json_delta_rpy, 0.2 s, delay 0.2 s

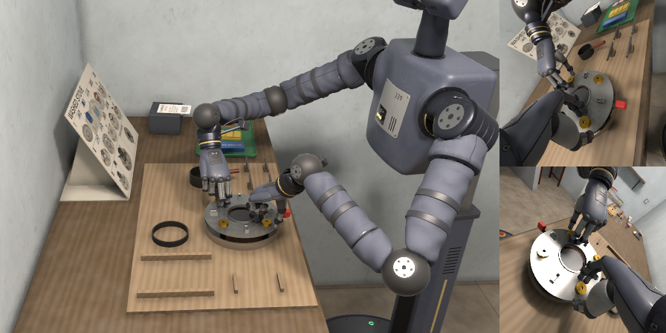R 523 -97 927, 0 -1 -100, -7 100 -1, 35, tips 14 22 124, 24 72 125, 6 72 125, -10 40 60, -21 40 55. L 426 27 928, 0 0 -100, -62 78 0, 35, tips 15 -22 125, 23 -72 125, 6 -72 125, -9 -41 60, -22 -40 55. Base. Camera 798 1145 1732, -24 -84 -48, -97 24 5

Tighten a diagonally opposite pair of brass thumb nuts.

{"right": {"position": {"x": -0.7, "y": 1.3, "z": -0.3}, "rotation": {"roll": 0.0, "pitch": 0.1, "yaw": 24.2}, "grip": 0.23, "thumb": {"thumb_x": -0.1, "thumb_y": 2.5, "thumb_z": 0.1}, "index": {"index_x": 0.0, "index_y": -2.5, "index_z": 0.0}, "middle": {"middle_x": -0.2, "middle_y": -2.2, "middle_z": 0.1}}, "left": {"position": {"x": -0.1, "y": -0.5, "z": 0.1}, "rotation": {"roll": 0.1, "pitch": -0.1, "yaw": 21.0}, "grip": 0.20, "thumb": {"thumb_x": -0.3, "thumb_y": -1.4, "thumb_z": 0.1}, "index": {"index_x": 0.0, "index_y": 3.6, "index_z": 0.1}, "middle": {"middle_x": 0.0, "middle_y": 3.3, "middle_z": -0.1}}}
